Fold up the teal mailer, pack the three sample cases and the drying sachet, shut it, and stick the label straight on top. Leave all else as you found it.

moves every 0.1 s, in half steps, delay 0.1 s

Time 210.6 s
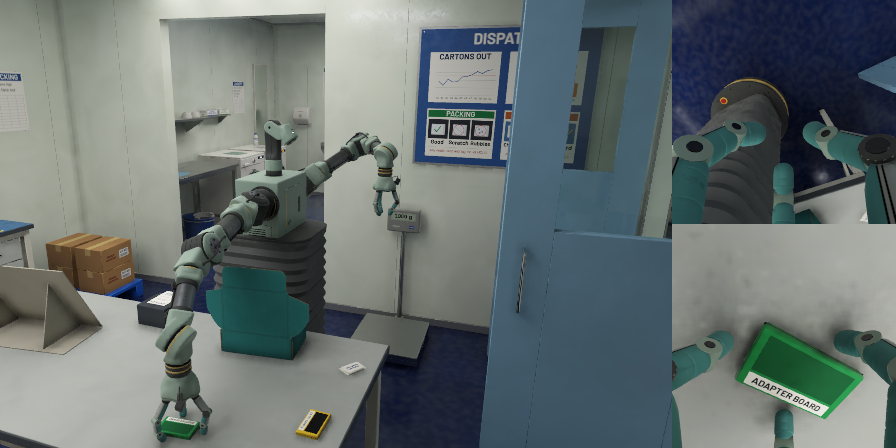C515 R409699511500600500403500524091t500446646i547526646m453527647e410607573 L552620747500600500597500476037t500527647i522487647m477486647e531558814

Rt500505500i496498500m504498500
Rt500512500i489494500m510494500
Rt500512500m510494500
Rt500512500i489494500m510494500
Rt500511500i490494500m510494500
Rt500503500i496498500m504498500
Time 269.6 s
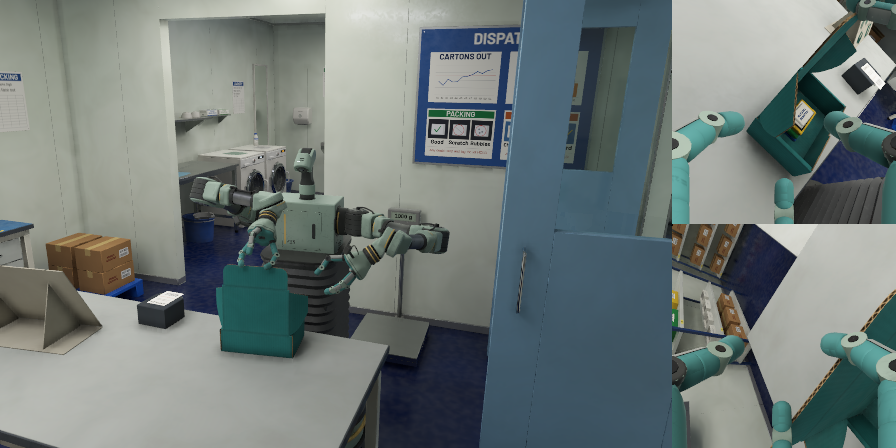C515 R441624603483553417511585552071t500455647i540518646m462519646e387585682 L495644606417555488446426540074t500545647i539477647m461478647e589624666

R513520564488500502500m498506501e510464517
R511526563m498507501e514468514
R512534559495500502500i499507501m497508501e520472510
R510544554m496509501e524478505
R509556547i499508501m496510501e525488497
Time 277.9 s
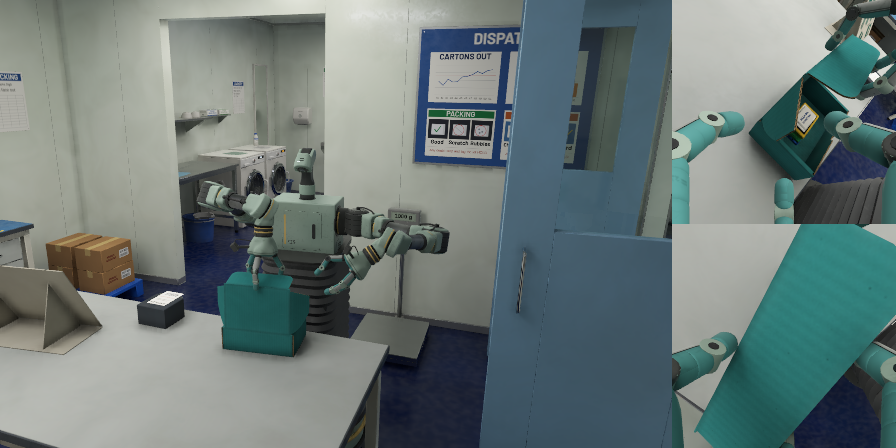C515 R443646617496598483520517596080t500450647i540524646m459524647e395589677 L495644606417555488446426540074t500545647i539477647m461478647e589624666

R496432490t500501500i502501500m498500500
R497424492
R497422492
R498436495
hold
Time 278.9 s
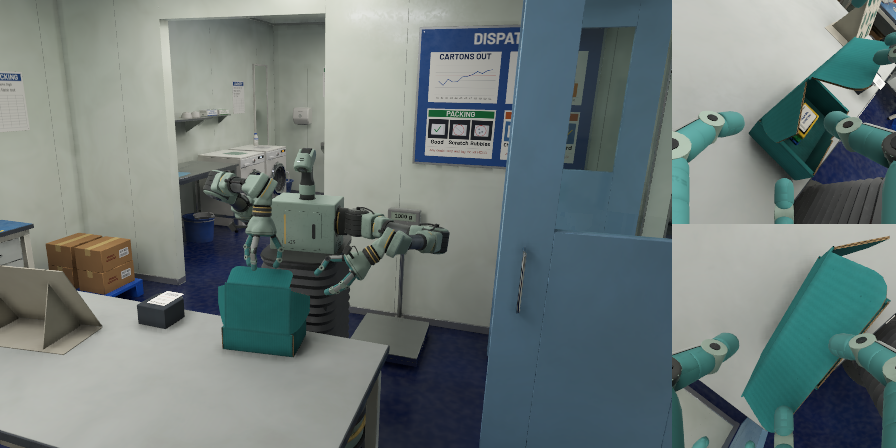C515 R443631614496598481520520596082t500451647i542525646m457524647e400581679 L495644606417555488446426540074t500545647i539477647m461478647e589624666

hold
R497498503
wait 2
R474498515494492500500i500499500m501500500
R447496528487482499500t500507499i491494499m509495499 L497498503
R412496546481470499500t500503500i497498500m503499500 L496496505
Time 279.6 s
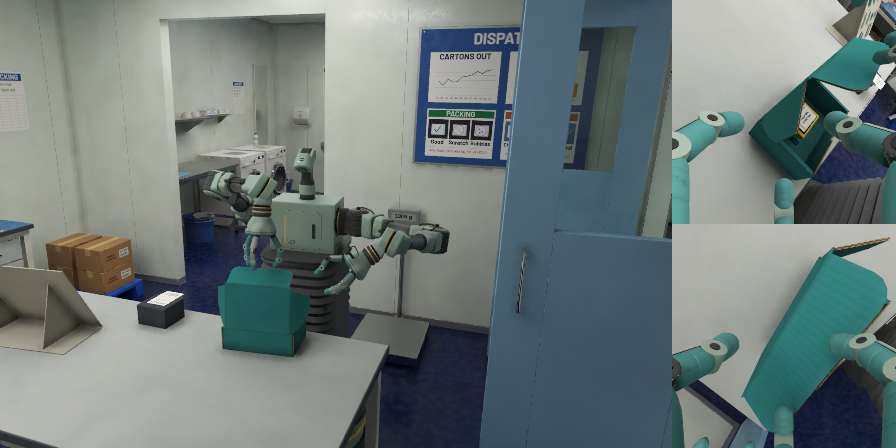C515 R442631614496598479518521596082t500451647i542524646m457524647e396581681 L495644606417555488446426540074t500545647i539477647m461478647e589624666

R388494557477462497500t500507499i491495499m509495499 L493496506503500499500
R371496566476456496500t500500501i502501500m499501500 L493496506
R366494568473452497500 L493496506
R366496568469446496500i504502501
R368496562465440496500 L496496505
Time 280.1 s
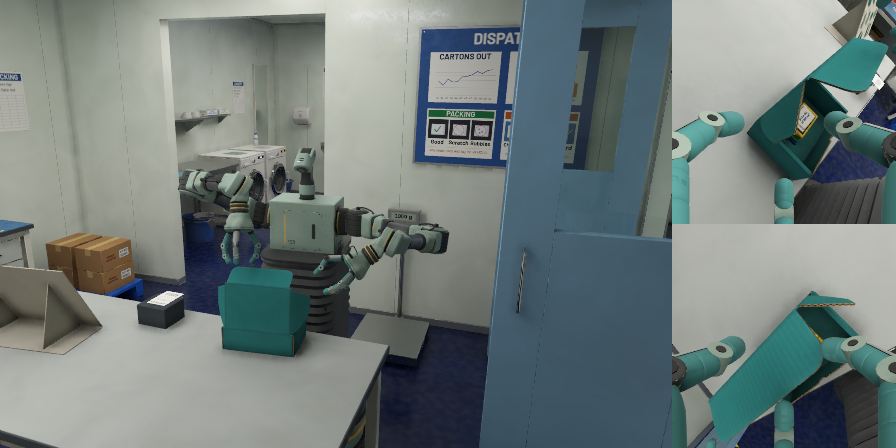C515 R421630624505593465494535593072t500455647i538522646m462522646e365584696 L494644606417555489445426539074t500545647i539477647m461478647e589624665

R382496551460432497500 L496496505
R397498535456424497500t500500499 L494496504
R414498519453418498500 L494496504503500499500
R427498509451414497500 L494498504
R435498501450414496500
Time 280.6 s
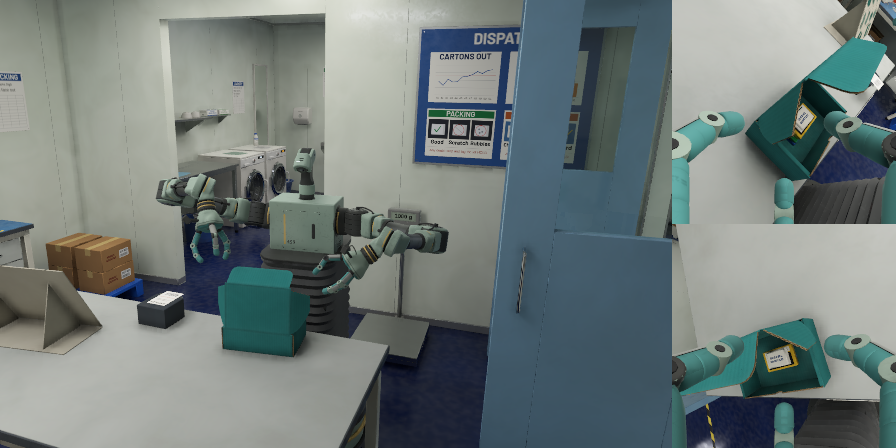C515 R401630631528581449457558569074t500455646i539523647m461523646e341600717 L494644607417555489445426539074t500545647i539477647m461478647e588624665

R438498498448412496500 L496498505
R441502495448412496500
R447510493448414496500
R460536492452422495500 L498496504
R476562490460434497500 L498496504502502501500
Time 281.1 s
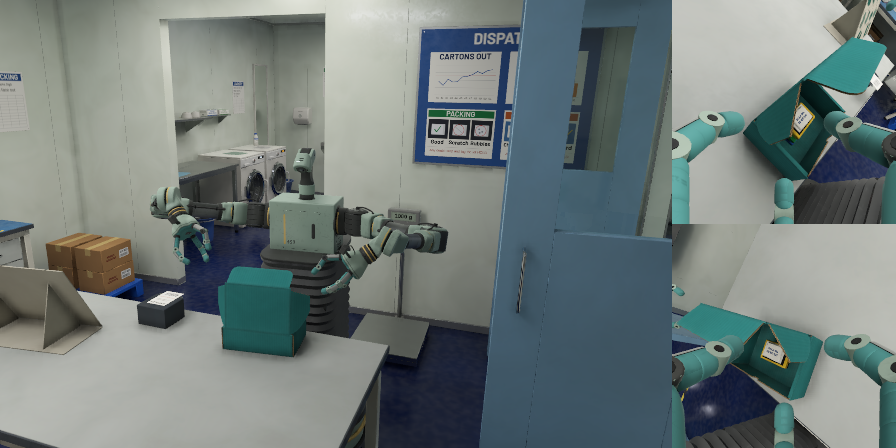C515 R391630630559564451434574515074t500455646i539522647m461523646e335615723 L493644607418556490445426538074t500545647i539477647m461478647e588624665

R495578491471454497500
R509578495 L498496504
R512556498 L498498504
R508532501497496501500
hold
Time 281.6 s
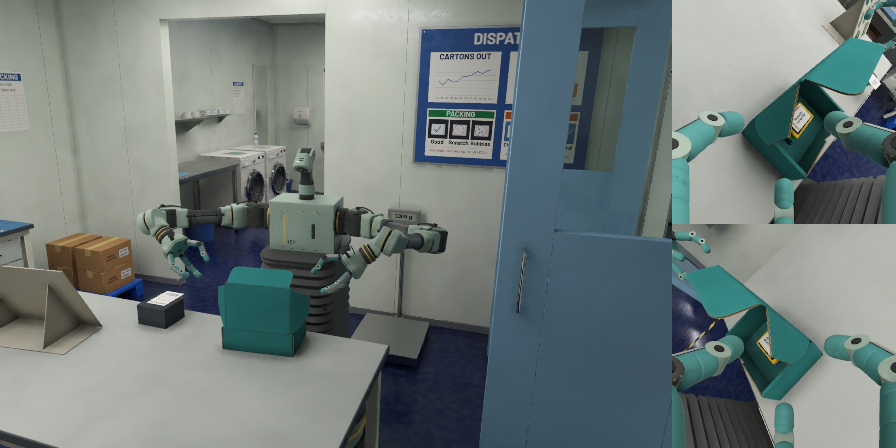C515 R390643628572555458435575487074t500455646i539522647m461523646e335624722 L493644607417556491446425538074t500545647i539477647m461478647e588624664

hold
hold
R502498501
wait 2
R502496501 L501496503
R504496502 L503496503
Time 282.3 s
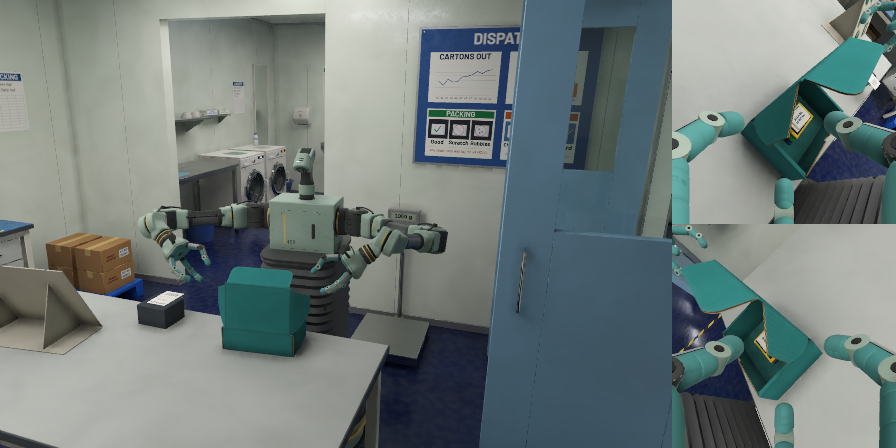C515 R390644628572556458435575487074t500455646i539522647m461523646e335624721 L492644607417556491446425538074t500545647i539477647m461478647e588624664

hold
hold
hold
hold
R512502486503500499500 L487502488503500497500e481494483
R523506471507500499500 L477508473508500497500e465492470
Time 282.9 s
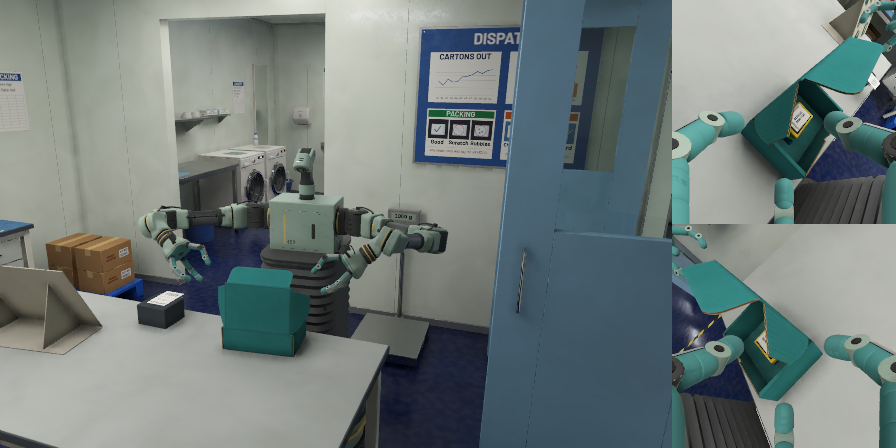C515 R391644628572556458435575487074t500455646i539522647m461523646e335624721 L493644607417556491445425538074t500545647i539477647m461478647e588624664

R534510455510500498500 L464514461512500496500
R537514448512500496500 L460518455514500497500
R539514447512502496500 L457516458512500496500
R542512450512502498500 L454514466510500498500
R549510460509502499500 L447510482
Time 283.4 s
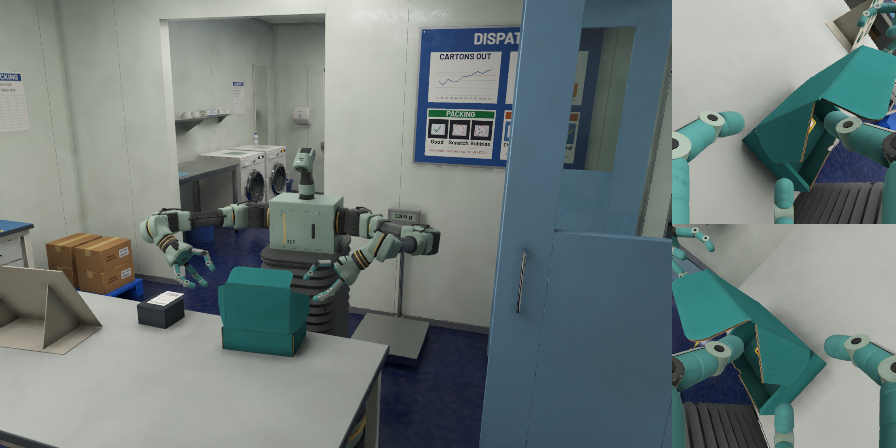C515 R398647619573557462436577493074t500455646i539522647m461523646e341624710 L485647599419558496444424532074t500545647i539477647m461478647e578623656

R555508471 L442508500
R563506485 L442506519
R565504499e515496480 L447504534
R566502512498500499500 L450502542497498501500
R566502519494500500500 L451502545493498501500
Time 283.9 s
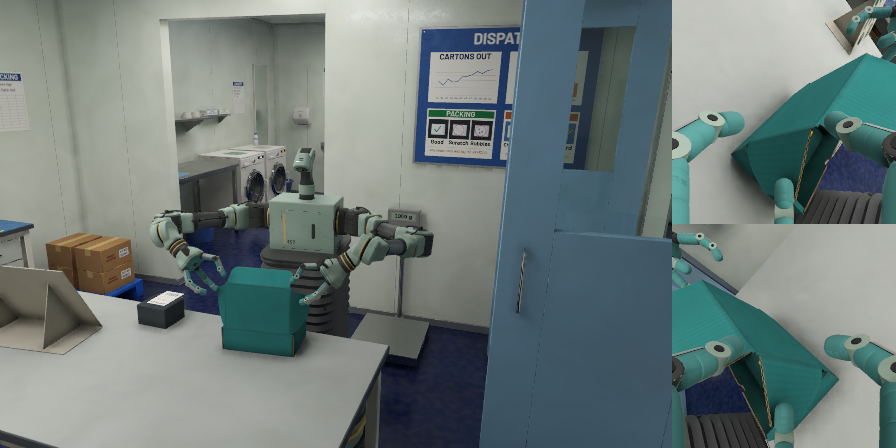C515 R409648615573558463436577495074t500455646i539522647m461523646e345624704 L475649601419558496444423531074t500545647i539477647m461477647e573623653

R563506521486500503500 L458508545483500504500
R558514522479500504500 L464516546474502506500
R545520532466496508500m499499501 L479522550463506511500
R536526545456490508500m499498501 L492526555458512513500m499501500
R525528554454480507500 L501528556456522512500
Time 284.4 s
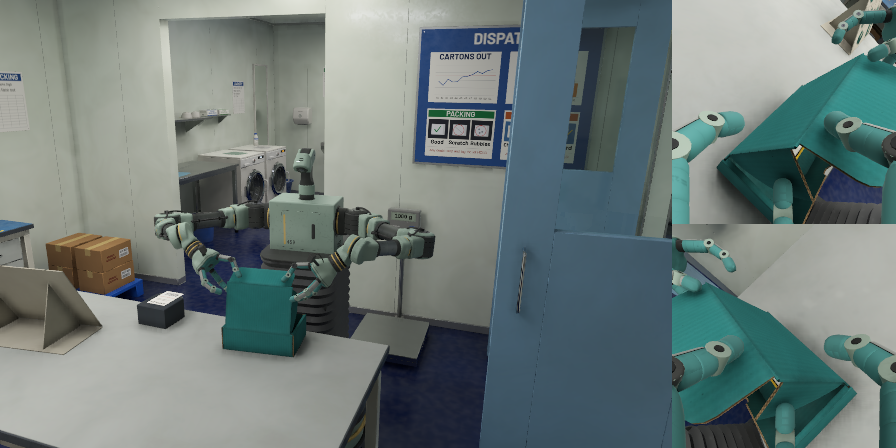C515 R418651620571555456434573483075t500455646i539522647m461524647e342626707 L469652609417554489447428544074t500545647i539477647m462477647e577626655

R522532557456470508500 L504532558459532509500m498502500
R519536553462462508500 L503536555463538506500
R520540551464458509500m500498500 L502540553465542505500e513538512
R519544549467458512500 L503542551467542502500
R520546547468458515500 L502544548468542500500t500499500
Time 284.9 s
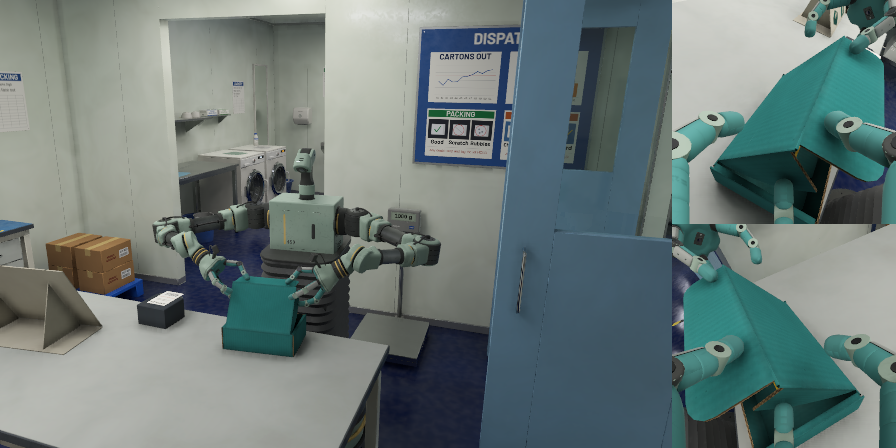C515 R422659630579548461438559448075t500455646i539522647m461523647e339635713 L470659620412548497465442574075t500546647i539477647m461477646e581633659

R519546543469460518500 L501546546467540497500
R517546537471462518500 L500546541467536495500
R513534527479472513500 L499534530476526496500
hold
hold
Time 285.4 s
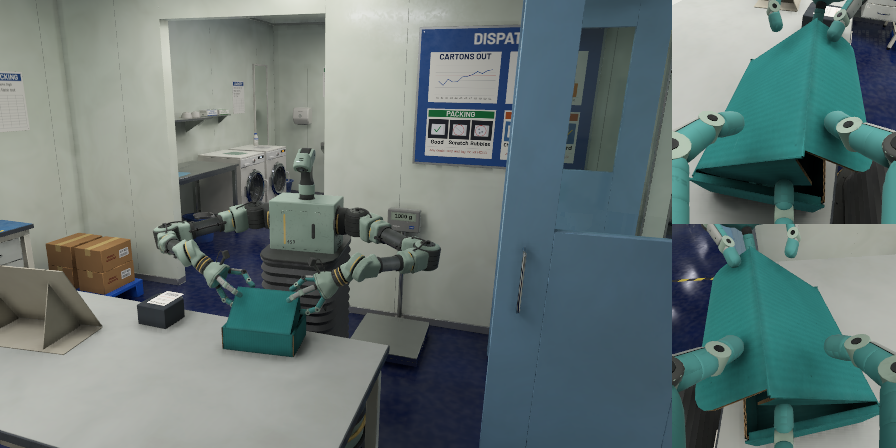C515 R425666636581550469446545429075t500455646i539522647m460523647e339640714 L470666626414550505479456587075t500545647i539477647m460477646e581637660

R502500505m501498500
hold
hold
R501496509508494518500 L503496508499506480500
R498494514515488537500m501498499 L505494513499510461500t500498500
R495492517521484554500 L508492518498514443500t500498499m501502500
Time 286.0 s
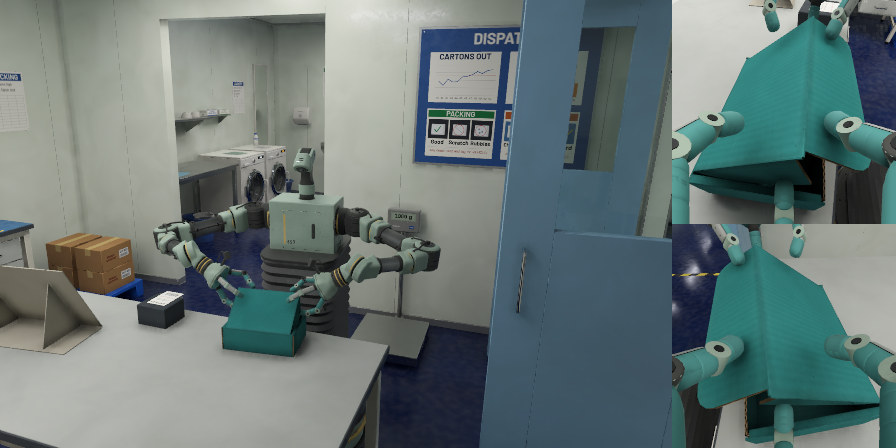C515 R425667637579556473445543428075t500455646i539522647m461522647e340637712 L470667627418556507479457588075t500545647i539477647m460478646e580635658

R492494518519484560500 L509494519491512438500
R492502518502490557500m501499500 L510502517476508447500m501500500
R495512517479494550500m500501500 L511512515460504462500m500499500
R497524512461498538500 L507524509449502481500m500499500
R497532503453498526500 L502532501448500496500t500500501m500499500
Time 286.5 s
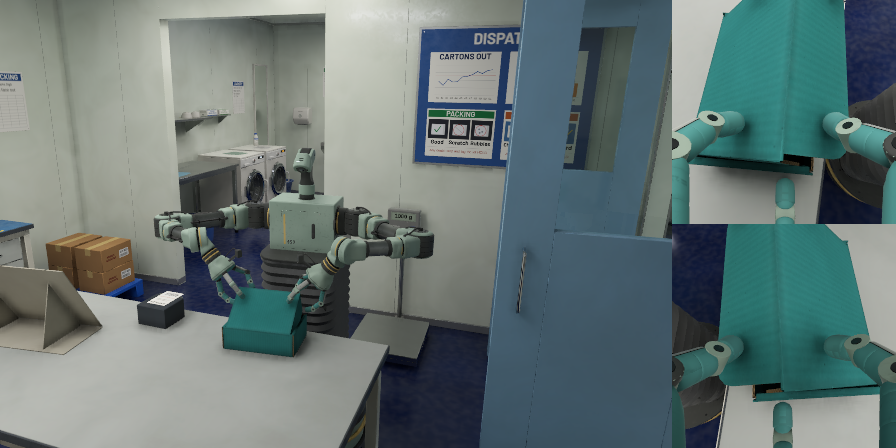C515 R423668640558578479439525425074t500455646i539522647m461521646e343624707 L472668630438579503473475593073t500544646i539477647m461478647e574622654

R496536490t500501501 L496536488
R494536478485500505500 L494538478484500502500t500501501
R497538481507500499500 L496538483508500497500i500500499
R499536493522500494500e514508476 L498536495524500495500
R501528503524500495500e513504479 L500528504524500495500
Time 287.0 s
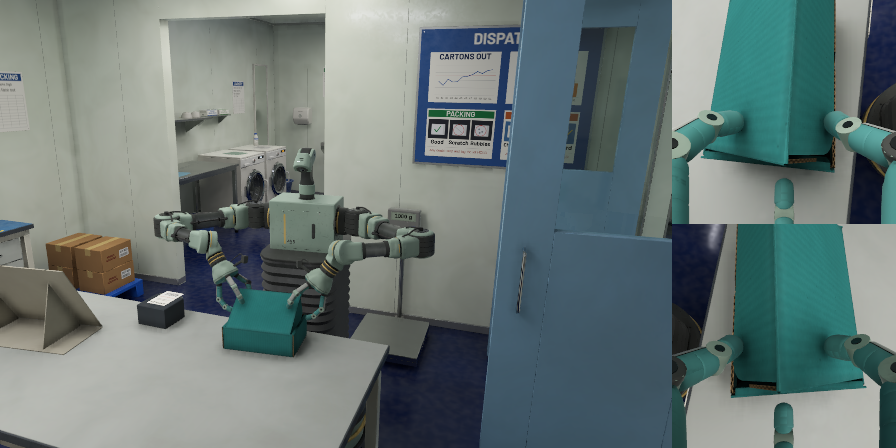C515 R422675637553578467438509422075t500454647i540522647m461522646e342627707 L472675627439579490473491596075t500545647i540477647m461478646e574625654

L501516507i498500500
Ri497500500 Li497500500
Rt500503499 Li496500500
Ri496500500 Lt500499499
Li495500500
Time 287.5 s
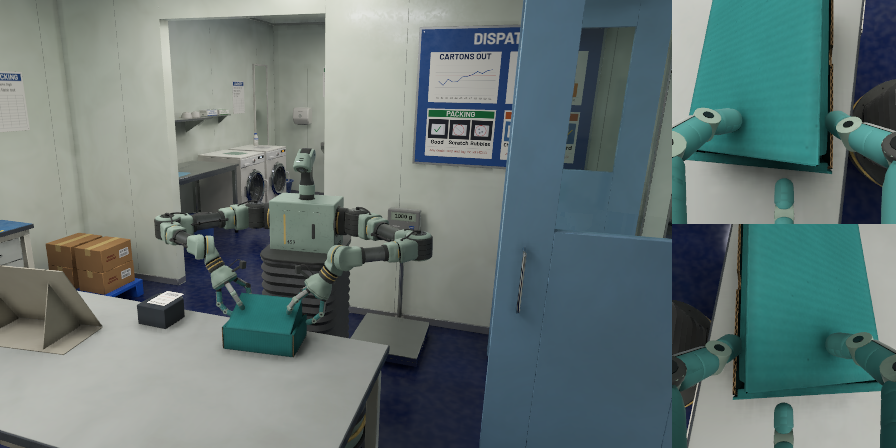C515 R422678638554580474438517423076t500454647i541522647m461522646e343627706 L472678628440580497473483595076t500546646i541478646m461478646e573626653

R501500503i495500500 L500500504503500499500i494500501
R504504512512500498500 L502506512512500496500
R505510519524500495500i495500500 L504512521524500495500t500498500
R506520522535500493500i495500500 L505520524536500491500i494500500
R504526521541500491500 L505526524541500491500t500500501i493501500
R504524517535500493500t500499500 L504524517535500493500t500501500e474508485
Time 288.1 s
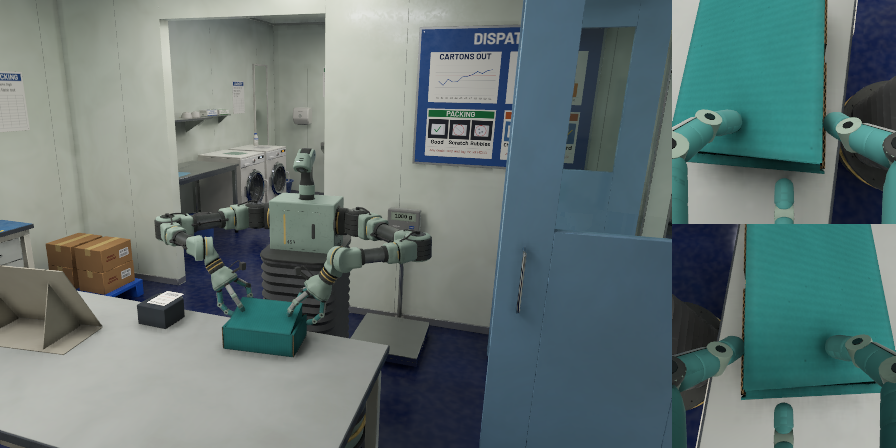C515 R423680640556581483439527426073t500456646i539524647m461522646e345628704 L473680630443582506472473592075t500544646i540476647m461478646e572627652

R504520512526500495500i496498499 L502522512526500495500t500501500
R502512505
R503506503i499499499 Li496501499
Li496501499
Ri500500501
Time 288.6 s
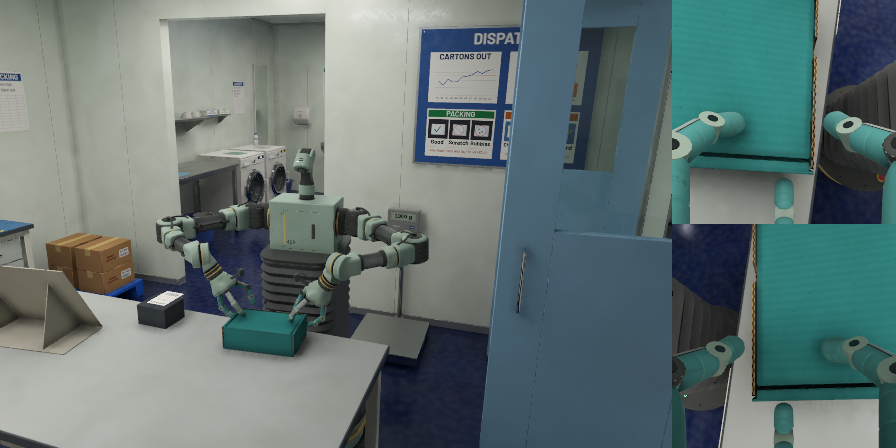C515 R423683642558581494440538430072t500455646i537522646m461522646e346629702 L473683632444581517472462588074t500545646i539477647m461478646e570628651

Ri500500501
Ri500500501 Li496501500
Ri500501501
Ri501501501
R501496503t500504501i496499501m503498501 L500498504t500496500i494503500m504502500
R497476503t500512500i490495500m510494500 L505478504t500488500i489506500m510506500
R491450505t500512500 L510452502t500488500m510506500
R483426510t500513500i489494500m511494500 L518426503t500488500i489506500m510506500
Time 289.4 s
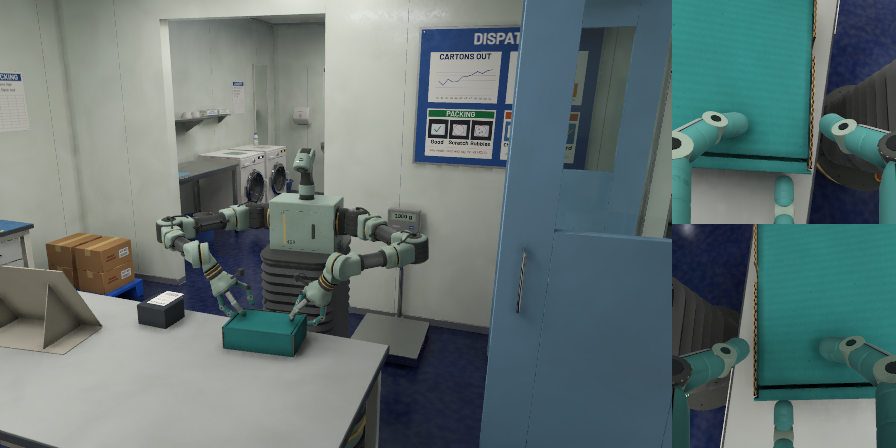C515 R422680642558581495440539430053t500466647i530517646m469517646e346628702 L474680632445581518471461588054t500534647i530482647m469483647e570627651

R475414520t500501500i497498500m504498500 L529412508t500495500i496502500m504502500
R459412542t500508498i490494497m510495497 L554410522t500492498i490506497m510506497
R446416562t500504500i497498500m502499500 L574414535t500497500i498502500m503501500
R442426571i497498500m503498500 L581426540t500496500i497502500m504502500
R448440567t500502500i497498500m503498500 L575438539t500495499i494504498m507504498
